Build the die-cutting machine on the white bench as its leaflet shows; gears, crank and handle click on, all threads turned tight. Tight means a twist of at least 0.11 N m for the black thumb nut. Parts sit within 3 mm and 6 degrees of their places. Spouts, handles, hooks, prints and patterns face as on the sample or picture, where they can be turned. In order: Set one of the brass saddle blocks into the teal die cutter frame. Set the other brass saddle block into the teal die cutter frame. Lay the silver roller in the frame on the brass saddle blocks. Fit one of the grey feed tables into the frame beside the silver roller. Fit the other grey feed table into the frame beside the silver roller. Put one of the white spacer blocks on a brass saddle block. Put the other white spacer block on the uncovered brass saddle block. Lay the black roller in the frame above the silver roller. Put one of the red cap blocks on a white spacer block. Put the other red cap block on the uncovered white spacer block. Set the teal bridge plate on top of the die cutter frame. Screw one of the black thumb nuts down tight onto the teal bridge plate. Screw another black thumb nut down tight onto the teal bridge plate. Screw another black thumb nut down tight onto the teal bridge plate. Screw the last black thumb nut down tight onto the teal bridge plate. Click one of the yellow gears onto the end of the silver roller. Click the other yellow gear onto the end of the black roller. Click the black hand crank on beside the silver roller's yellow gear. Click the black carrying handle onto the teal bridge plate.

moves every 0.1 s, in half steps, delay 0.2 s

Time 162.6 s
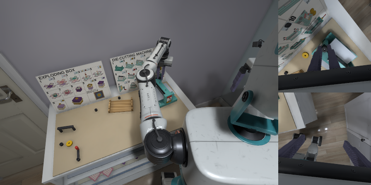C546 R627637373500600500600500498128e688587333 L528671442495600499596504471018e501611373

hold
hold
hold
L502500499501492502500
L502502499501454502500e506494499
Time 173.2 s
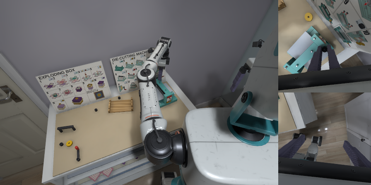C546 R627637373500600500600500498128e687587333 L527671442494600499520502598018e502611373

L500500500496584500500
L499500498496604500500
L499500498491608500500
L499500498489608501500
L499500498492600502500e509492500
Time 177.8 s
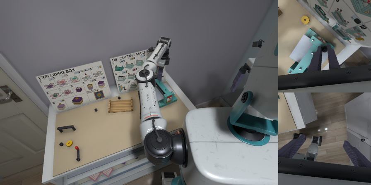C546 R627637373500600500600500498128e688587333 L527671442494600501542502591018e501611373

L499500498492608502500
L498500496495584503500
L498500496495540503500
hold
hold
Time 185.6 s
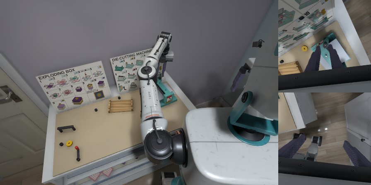C546 R627637373500600500600500498128e688587333 L527664442494600500600506503027e503607373

L502500499507394501500
L497500499507394501500
L500502500504394500500
L500500500506394499500
L500500500507394501500
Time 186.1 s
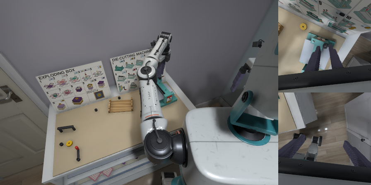C546 R627637373500600500600500498128e688587333 L527664441494600500552503585027e502607373

L498500501505394502500e501496497
L497498499504400500505
L483488493504430500500
L462482489502460499500
L438484482501470497500
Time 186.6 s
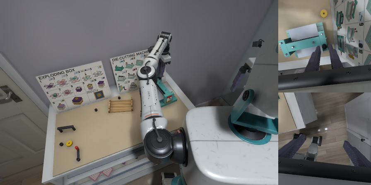C546 R627637373500600500600500498128e688586333 L527663442494600500458498591027e502607373

L419496476501468497500e411502478
L408506473501464497500
L410510472501462497500
L412514473501464497500
L410520474502464499500
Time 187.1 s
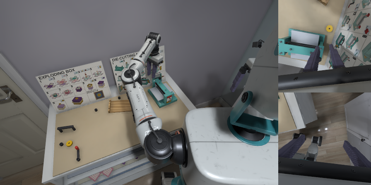C546 R627637373500600500600500498128e688587333 L509661437496600500429497570032e482608369

L410522474500464500500
L411524475499464498500
L413526474501464497500e444510460
L413528474501462497500e449510461
L413530474499462498500e458512461
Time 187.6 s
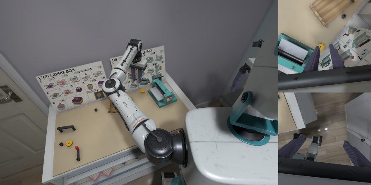C546 R627637373500600500600500498128e688587333 L485666430497600500409498541032e463613359

L416536475499464498500e462514464
L419538476502464499500
L424542478502466499500
L443542483500472500500
L466536491500480500500
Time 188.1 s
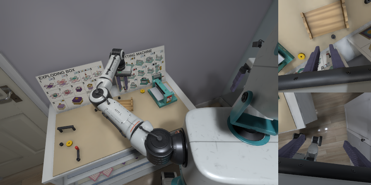C546 R627637373500600500600500498128e688587333 L461675423499600500400499507032e451616349

L485522497500488500500
hold
hold
hold
L502518499500502500500
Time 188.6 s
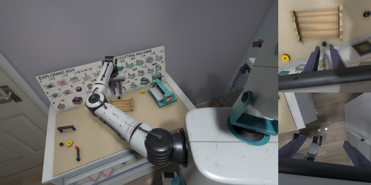C546 R627637373500600500600500498128e688587333 L452683420500600500401500490032e448619345

L502538499
L500548500
L500546500
L500536500
L500524500
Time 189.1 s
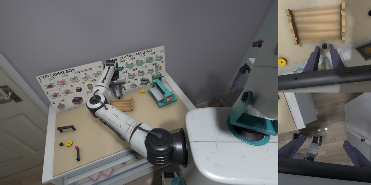C546 R627637373500600500600500498128e688587333 L453691420500600500400500491032e448622345

L500512500
hold
hold
L500500500500500500468
hold
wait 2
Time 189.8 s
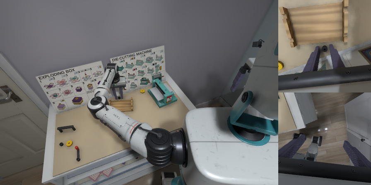C546 R627637373500600500600500498128e688587333 L453695420500600500400500491032e449624345

hold
hold
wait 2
L501474502500498500500
L506450503500494500500
L529438507500482500500e505476509
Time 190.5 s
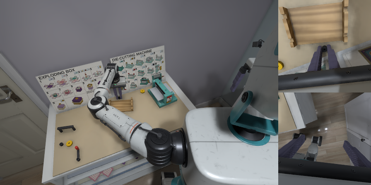C546 R627637373500600500600500498128e688587333 L453695420500600500400500491018e449624345

L555442513500470500500e513472520
L571446518500464500500
L579452521499464498500
L580458522499464498500
L582460521499464498500
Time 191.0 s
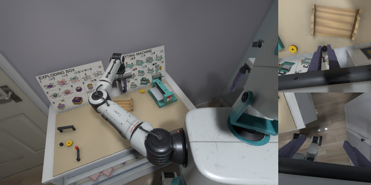C546 R627637373500600500600500498128e688587333 L465679424500600501405500468018e451618349

L582462521500464500500
L582464521500464500500
L583468523500462500500
L586470524500464500500
L586472524500464500500e559482534
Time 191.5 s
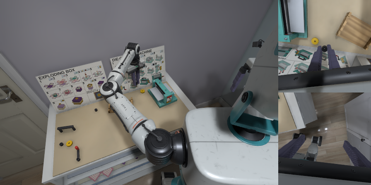C546 R627637373500600500600500498128e688587333 L488669429500600500422500437018e462615358

L585476522502464499500e558478532
L585484522502464499500
L580494522502466499500
L556512515500476500500
L529528507500486500500
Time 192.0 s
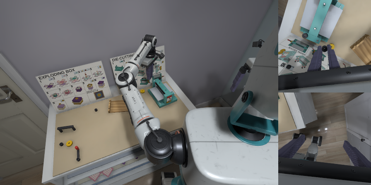C546 R627637373500600500600500498128e688587333 L511663435500600500448500415018e479610368

L508524502
hold
hold
L500500500
L500502500
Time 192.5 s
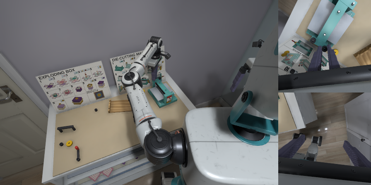C546 R627637373500600500600500498128e688587333 L517667437500600500456500410018e485612370

L498510501500498500500
L497516499
L497518499
L498514501
L500508500
L500504500
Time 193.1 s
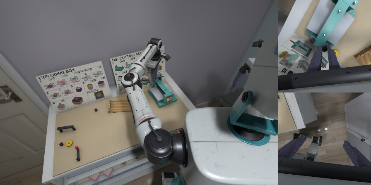C546 R627637373500600500600500498128e688587333 L517670437500600500457500410018e484613370

hold
hold
L500502500500542500500
L500502500500586500500
L500502500500600500500
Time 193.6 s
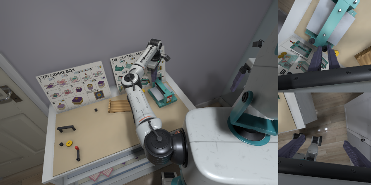C546 R627637373500600500600500498128e688587333 L517670437500600500453500412018e484614370

Re500500500 L500502500500600500500e500494500
L498502501500602500500
L498502501500602500500
L498502501500602500500
L498502501500602500500
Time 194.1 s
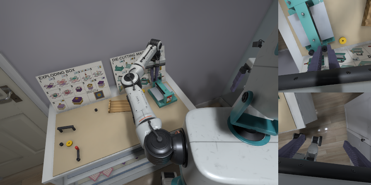C546 R627637373500600500600500498128e688587333 L517671437500600500401500486018e484613370

L498502501500600500500e500494500
L498502501500600500500
L498502501500602500500
L498502501500602500500
L498502501501602502500
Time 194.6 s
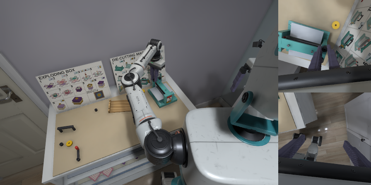C546 R627637373500600500600500498128e688587333 L517671437500600500432500573018e484613370

L498502501501600502500e501496502
L498502501500600500500
L498502501501602502500
L498502501501602502500e497496499
L498500501500602500500
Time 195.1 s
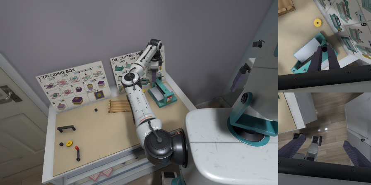C546 R627637373500600500600500498128e687588333 L517671437500600500521500598018e484613370

L498500501500602500500
L498500501501602502500
L499500503500602500500e498494496
L499500503500600500500
L499500503503600501500
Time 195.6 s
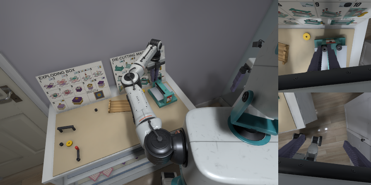C546 R627637373500600500600500498128e688587333 L517671437500600500592500539018e484613370

L499500503500594500511
L499500503500560500500
hold
hold
hold
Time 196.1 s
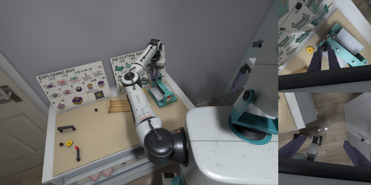C546 R627637373500600500600500498128e688586333 L517671437500600500594500466017e484612370

hold
hold
hold
L500500500500454500500
L500500500500408500500
L500502500500392500500
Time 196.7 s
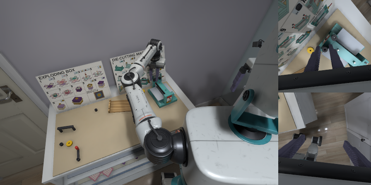C546 R627637373500600500600500498128e688586333 L517671437500600500594500467029e484612370

L500500500500390500500
L500500500500390500500e497498499
L500500500500390500500
L499500498500390500500
L500502500500390500500
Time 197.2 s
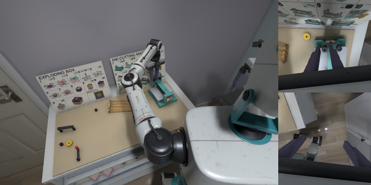C546 R627637373500600500600500498128e688586333 L517671437500600500581500558029e484613370

L500500500500390500500e501500502
L502500499500390500500
L500498500500390500500
L500500500500390500500
L500500500500390500500e501498502
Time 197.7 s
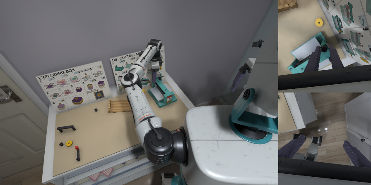C546 R627637373500600500600500498128e688586333 L517671437500600500491500600029e484614370

L500500500500390500500
L498500501500388500500
L500500500499390498500
L500500500500390500500e500500500
L502500499500390500500
